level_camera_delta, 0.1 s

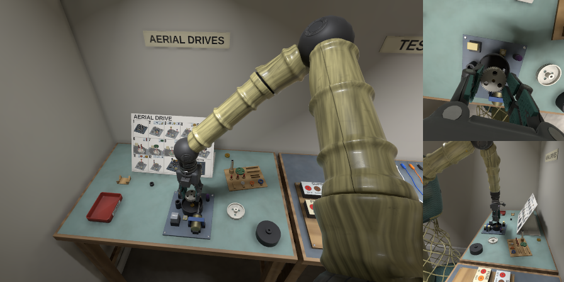R -83 697 517, 0 100 -1, 97 -1 -22, 49. Base. Head -27 39. Camera 1634, 0 63 77, 100 0 0

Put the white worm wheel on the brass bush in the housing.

R500502500500500500489 B500500500
